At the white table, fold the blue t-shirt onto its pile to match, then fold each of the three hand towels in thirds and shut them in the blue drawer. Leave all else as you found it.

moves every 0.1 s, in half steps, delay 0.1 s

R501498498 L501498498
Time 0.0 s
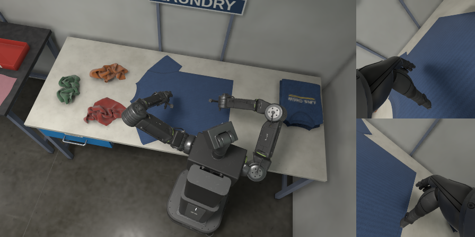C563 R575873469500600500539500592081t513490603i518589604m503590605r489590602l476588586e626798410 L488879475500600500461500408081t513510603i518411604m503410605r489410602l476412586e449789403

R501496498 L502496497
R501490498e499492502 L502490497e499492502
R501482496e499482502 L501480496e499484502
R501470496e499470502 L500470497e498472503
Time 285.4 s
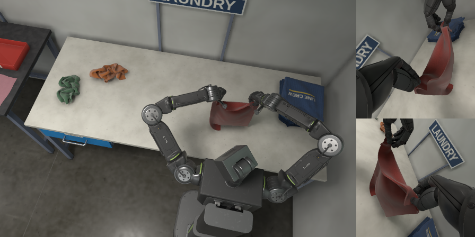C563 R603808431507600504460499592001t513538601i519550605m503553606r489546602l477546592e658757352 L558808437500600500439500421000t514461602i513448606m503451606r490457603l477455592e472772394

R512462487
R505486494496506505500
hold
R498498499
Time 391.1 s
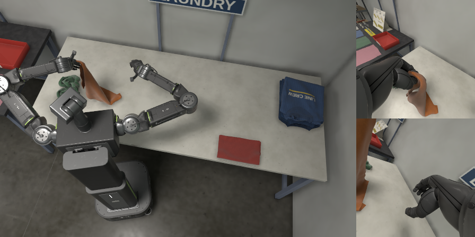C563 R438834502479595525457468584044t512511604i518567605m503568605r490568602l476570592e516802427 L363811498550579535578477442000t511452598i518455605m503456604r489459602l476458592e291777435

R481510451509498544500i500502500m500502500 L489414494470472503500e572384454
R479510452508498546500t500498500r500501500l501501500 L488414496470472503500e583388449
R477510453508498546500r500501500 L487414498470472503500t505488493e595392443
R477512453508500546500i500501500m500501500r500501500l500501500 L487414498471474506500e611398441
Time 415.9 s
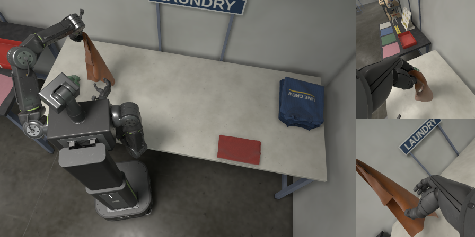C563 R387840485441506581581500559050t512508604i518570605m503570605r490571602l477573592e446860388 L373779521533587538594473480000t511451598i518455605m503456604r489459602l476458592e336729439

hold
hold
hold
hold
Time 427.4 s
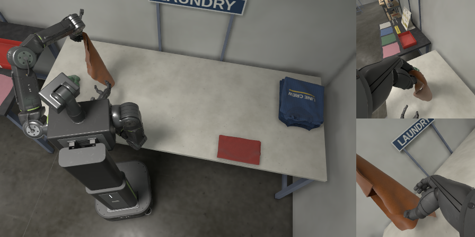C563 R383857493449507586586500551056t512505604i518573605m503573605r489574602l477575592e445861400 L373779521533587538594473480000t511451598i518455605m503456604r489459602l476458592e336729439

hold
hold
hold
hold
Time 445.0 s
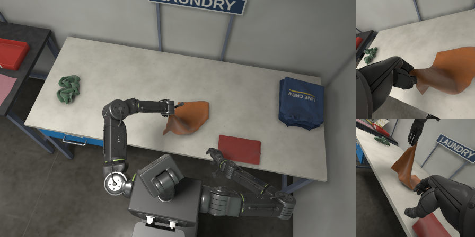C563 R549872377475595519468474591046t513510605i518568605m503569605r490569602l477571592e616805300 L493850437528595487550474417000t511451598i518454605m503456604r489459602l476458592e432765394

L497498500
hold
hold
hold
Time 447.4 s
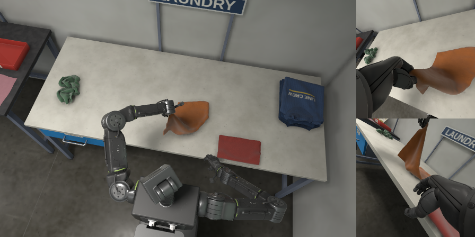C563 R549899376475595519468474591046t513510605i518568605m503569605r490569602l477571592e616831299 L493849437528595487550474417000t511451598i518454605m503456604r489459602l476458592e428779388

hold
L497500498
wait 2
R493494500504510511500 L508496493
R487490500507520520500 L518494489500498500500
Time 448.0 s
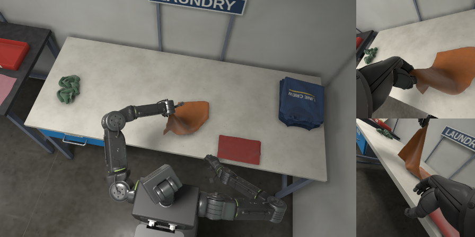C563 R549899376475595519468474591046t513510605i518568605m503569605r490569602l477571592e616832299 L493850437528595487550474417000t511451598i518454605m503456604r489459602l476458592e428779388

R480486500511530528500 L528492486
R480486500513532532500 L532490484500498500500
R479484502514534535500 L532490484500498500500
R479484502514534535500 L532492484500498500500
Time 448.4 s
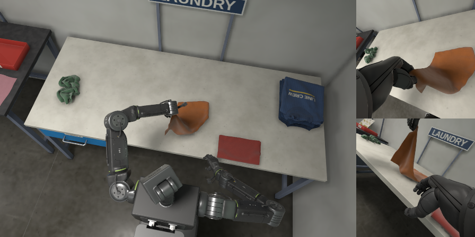C563 R546897377464589528487465593046t513510605i518568605m503569605r490569602l477571592e614836296 L497848435528595487551474418000t511451598i518454605m503456604r489459602l476458592e430778388

R476484502514534535500e477552468 L531492486500496500500
R477484500512534534500e472554467 L531492486
R477484500512534534500e467558468 L532490484
R477484500513534532500e460562463 L532490484500498500500
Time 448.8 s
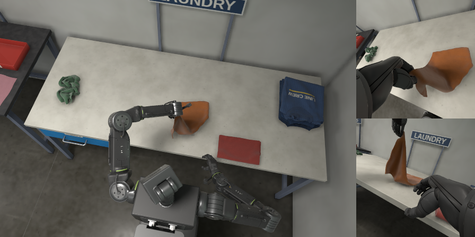C563 R542894378454579541511459591046t513510605i518568605m503569605r490569602l477571592e611843290 L503847433528595488553474419000t511451598i518454605m503456604r489459602l476458592e435778389

R476486502515534534500e453566463 L532490484
R476486502515534534500 L531490486500496500500
R476488509516534532500 L531492488
R476490515517534530500 L532494491500496500500
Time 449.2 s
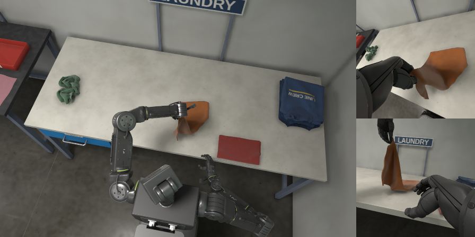C563 R539892379450566555535457583046t513510605i518568605m503569605r490569602l477571592e604853284 L508846431528595488554474420000t511451598i518454605m503456604r489459602l476458592e440778388

R476492522518534529500 L533494492
R475494524520536527500 L532494494
R475494524520536527500 L530492493501498498500
R475494524519536524500 L530492493501496498500
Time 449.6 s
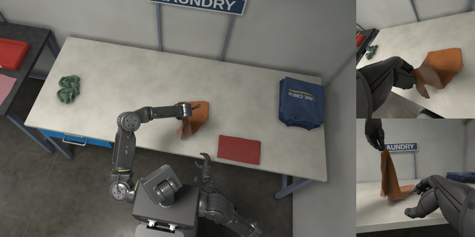C563 R535890383452552571557457570046t513510605i518568605m503569605r490569602l477571592e592866279 L514845430529595489555474421000t511451598i518454605m503456604r489459602l476458592e445778388

R474494525519534524500 L530492493e535498494
R474494525521534526500 L532494494500496500500
R474494525520534527500e402552514 L532494494
R474494525520534527500e404546521 L532494494500498500500
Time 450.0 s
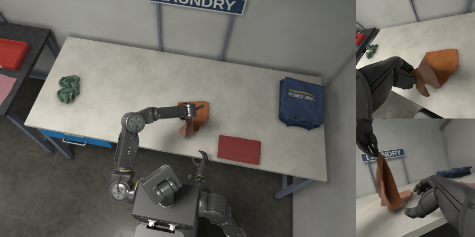C563 R532889387461538584575460553046t513510605i518568605m503569605r490569602l477571592e576877277 L519844429529595489557474422000t511451598i518454605m503456604r489459602l476458592e450778387

R472494527520536527500e405540527 L532494494500496500500
R474494525518534526500 L530494493e537500490
R480494517514524518500 L522494494e527496490
L511496496
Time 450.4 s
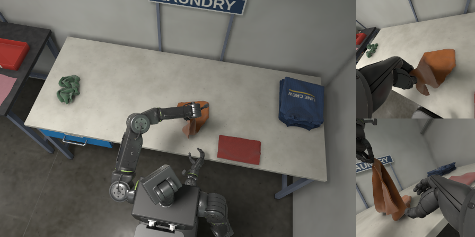C563 R528887392473523594589468533046t513510605i518568605m503569605r490569602l477571592e561883281 L524844429529595490558474423000t511451598i518454605m503456604r489459602l476458592e456779387

hold
hold
R498498499
hold
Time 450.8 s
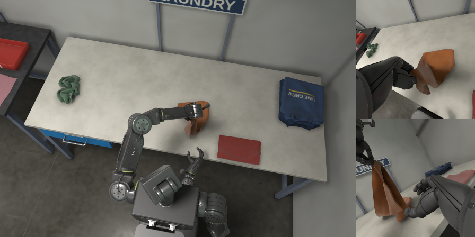C563 R527887393476521595591470529046t513510605i518568605m503569605r490569602l477571592e556885282 L525843429529595490558474423000t511451598i518454605m503456604r489459602l476458592e458778386

hold
hold
hold
hold
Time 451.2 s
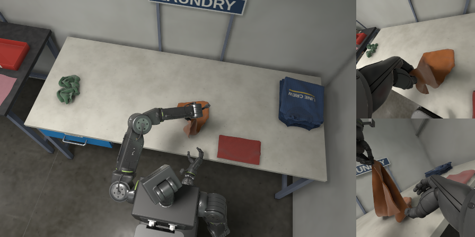C563 R527887393476521595591470529046t513510605i518568605m503569605r490569602l477571592e556885282 L525843429529595490558474423000t511451598i518454605m503456604r489459602l476458592e458778386

hold
hold
R499500502m500499500
R496504519499498502500t500501500
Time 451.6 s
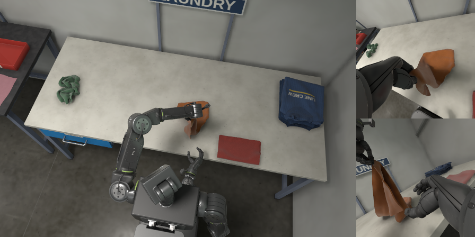C563 R527887393476521595591469529046t513510605i518568605m503569605r490569602l477571592e556885282 L525843429529595490558474423000t511451598i518454605m503456604r489459602l476458592e458778386

R492508541500496503500r500499500l500499500
R488510556499494504500t500506500i500497500m500499500
R488512563499492504500t500502500i500498500m500498500r500498500l500498500
R487512565499490504500t500507499i500496500m500497499
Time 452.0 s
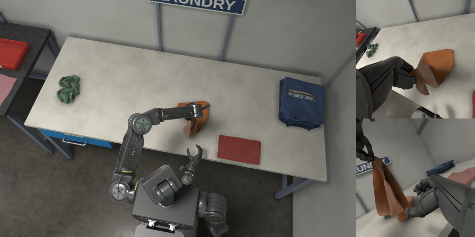C563 R526889401473520594590471532041t513514605i518567605m503568605r490568602l477569592e555886289 L525843429529595490558474423000t511451598i518454605m503456604r489459602l476458592e458778386

R487512565498490503500t500499500i500499500m500498500r500498500
R488510563498490503500l500499500
R488510563496492505500t500498500l500499500
R487510555m500499500r500499500l500499500
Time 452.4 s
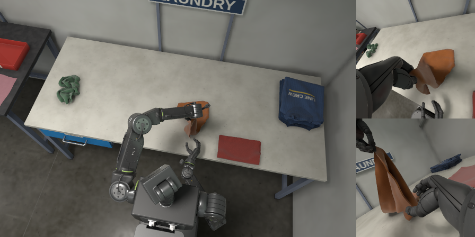C563 R524890410469520593589473536040t513514604i518565605m503566605r490566602l477568592e553887295 L525843429529595490558474423000t511451598i518454605m503456604r489459602l476458592e458778386

R485508546r500499500l500499500
R486508539500498500500t500505500i500497500m500499500r500499500l500499500
R485506536t500501500i500498500m500499500r500498500l500498500
R485508536t500506500i500497500m500498500l500499500
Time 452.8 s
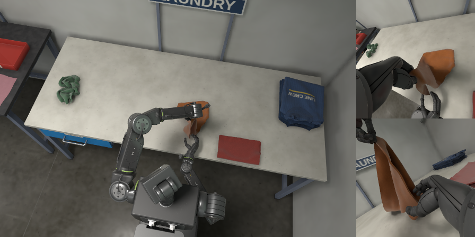C563 R521892418467521592589475538036t513516604i518564605m503565605r490565602l477567592e551888303 L525843429529595490558474423000t511451598i518454605m503456604r489459602l476458592e458778386

R486508535t500499500i500500501m500499500r500499500
R489504524
Ri500501500
hold
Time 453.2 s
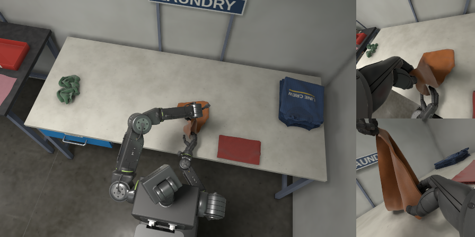C563 R520893423466520592589474538035t513516604i518564606m503563605r490564602l477566592e548887308 L525843429529595490558474423000t511451598i518454605m503456604r489459602l476458592e458778386

hold
hold
hold
hold
hold
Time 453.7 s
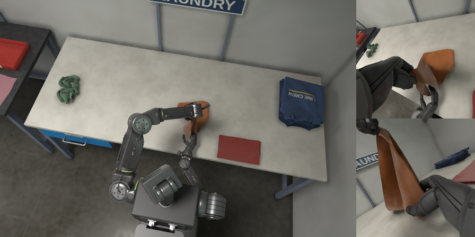C563 R519893423466521592589474538036t513515604i518564605m503563605r490564602l477566592e548887309 L525843429529595490558474423000t511451598i518454605m503456604r489459602l476458592e458778386

hold
hold
Ri500499500r500497500l500496500
Rt500507499i500496499m500498499r500494500l500494500
Rt500501500i500499500m500499500r500499500l500499500
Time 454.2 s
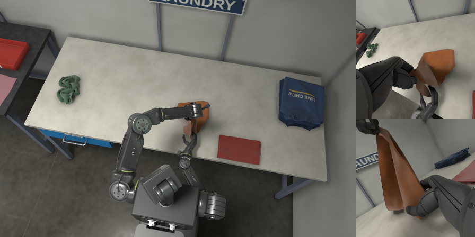C563 R519893423466521592589474538035t513515604i518563605m503563605r490562602l477564592e548887309 L525843429529595490558474423000t511451598i518454605m503456604r489459602l476458592e458778386

Rt500504500i500498500m500499500r500497500l500498500
Rt501514497i500492499m500496499r500497500l500497500
Rt500501500i500499500m500499500r500499500l500499500
Rt500506499i500496500m500497500r500497500l500496500
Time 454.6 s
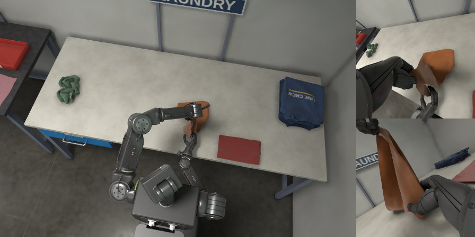C563 R519893423466521592589474538021t513525603i518557605m503560604r490558602l477560592e548887309 L525843429529595490558474423000t511451598i518454605m503456604r489459602l476458592e458778386

Rt499495502i500501501m500498501r500500499l501500500
Rt500504500i500497500m500499500r500497500l500497500
Rt500496501i500501500m500499500r500501500l500501500
Rt500500501i500498500m500496500r500498500l500498500
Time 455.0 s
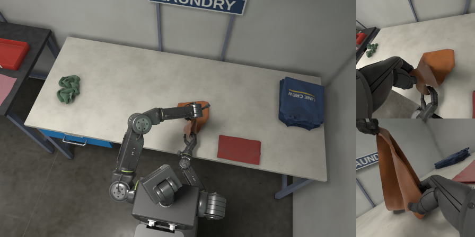C563 R519893423466521592589474538020t513525604i518557605m503559605r490557602l477558592e548887309 L525843429529595490558474423000t511451598i518454605m503456604r489459602l476458592e458778386

Rt500503499i500497499m500499500r500496500l500496500
Rt500501500i500499500r500499500l500499500
Rt500505499i500498500m500499500r500497500l500497500
Rt501511497i500495499m500496499r500497500l500497500
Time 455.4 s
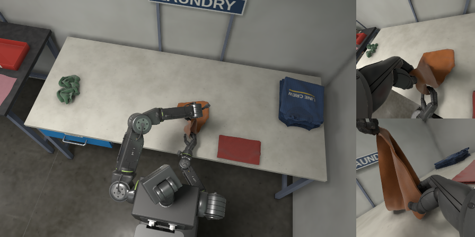C563 R519893423466521592589474538018t513525604i518555605m503557605r490554602l477556592e548887309 L525843429529595490558474423000t511451598i518454605m503456604r489459602l476458592e458778386

Rt500501500i500498500m500497500r500498500l500498500
Rt500499500m500500501r500498500l500498500
Rt500507498i500496499m500498500r500498500l500498500
Rt499498501i500499500m500497500r499500500l500501500
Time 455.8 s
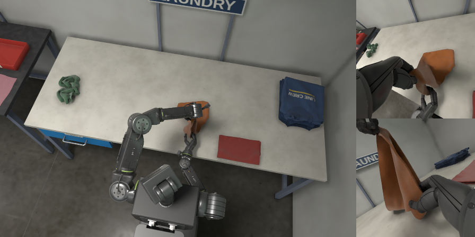C563 R519893423466521592589474538012t513529603i518552605m503555605r490551602l477553592e548887309 L525843429529595490558474423000t511451598i518454605m503456604r489459602l476458592e458778386

Rt500504499i500497499m500497499r500498500l500498500
Rt502513494i499492497m500495498r500497500l500497500
Rt503524488i499487495m500493497l500496500
Rt503521490r500498500
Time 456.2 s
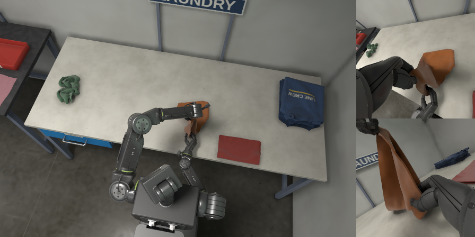C563 R519893423466521592589474538001t513535602i517549604m503549604r490548602l477549592e548887309 L525843429529595490558474423000t511451598i518454605m503456604r489459602l476458592e458778386

Rt503520490
Rt503520490i500487496r500498500l500499500
Ri500486495m501494498l500499500
Rt503521489r500498500l500498500
Ri499486494m500493498
Rr500499500
Rt503522489
Ri500485494r500499500l500499500
Rm501493497
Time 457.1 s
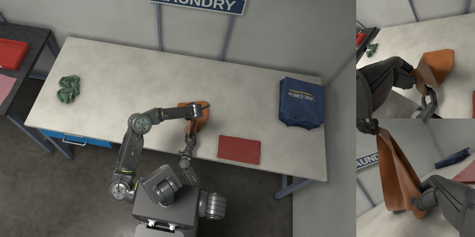C563 R519893423466521592589474538001t512536602i516549605m503549605r490545602l477546592e548887309 L525843429529595490558474423000t511451598i518454605m503456604r489459602l476458592e458778386

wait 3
R510490497493496492500 L484490498
R519478494488490486500 L471484498501498498500
R529468492483486480500 L460478497
R530464490482482477500e564492495 L455476497
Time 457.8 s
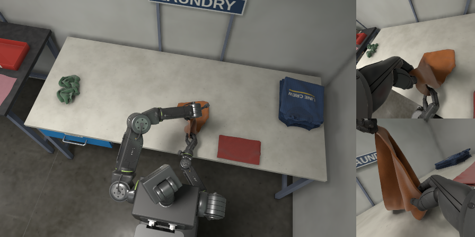C563 R521893423465524591587473540001t512536603i515549605m504549605r490544602l477546592e549887308 L524843429529595490558474423000t511451598i518454605m503456604r489459602l476458592e456777386

R528462489481482476500e573486502 L454476495501500498500
R530462490481482476500t504523488 L452474497
R530464490481482476500 L452476497501498498500
R528464489481482476500 L452476497
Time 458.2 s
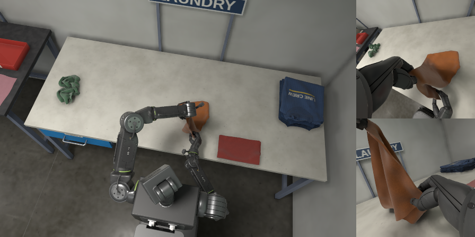C563 R526887422461540583578466553001t512536603i515549605m504549604r490544602l477546592e563885308 L516838428530595491558474423000t511451598i518454605m503456604r489459602l476458592e446773385

R526452489481482476500 L455474497
R523440490481482476500 L458474496e463482490
R522432491481482476500m500493497r500499500 L460472497501498498500e468472483
R519430492481482476500 L461472496e474466478
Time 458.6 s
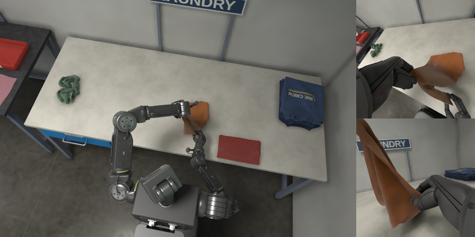C563 R530881420460552576569463562001t513536603i515549605m504549604r490544602l477546592e573881311 L510835428531595492559474423000t511451598i518454605m503456604r489459602l476458592e441771385

R519428492481482476500 L461470496e473470480
R519428492479482474500 L461472496e469478484
R519428492479482474500 L460472497501498498500e467484488
R519426492479482474500 L461472498
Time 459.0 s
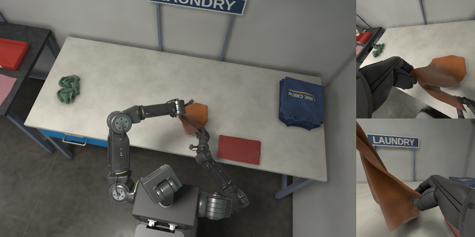C563 R533870419461565566558462572001t513536603i515549605m503549604r490543602l477546592e585872318 L504831428532594493559474424000t511451598i518454605m503456604r489459602l476458592e436766381

R516418492480482477500 L464468498
R512406494480482477500 L469466494
R508398493481482476500e536422569 L470462493501498498500e477480480
R506394492479482474500e535406574 L472462494e482472474
